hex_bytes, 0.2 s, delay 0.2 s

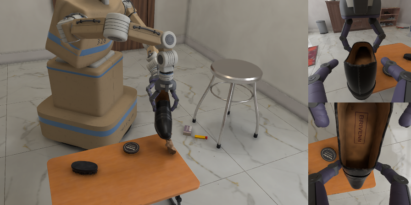R 70 655 1040, 0 100 -5, 99 0 11, 61, tips 0 -43 146, 0 35 146. L 62 636 1126, 16 23 -96, -99 0 -16, 90, tips 0 54 146, 0 -53 146. Camera 1089, 2 51 86, 100 -4 0

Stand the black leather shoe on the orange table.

7467E18038057F481DA398008008008008008007CD7FD728800800800492800800800800800800
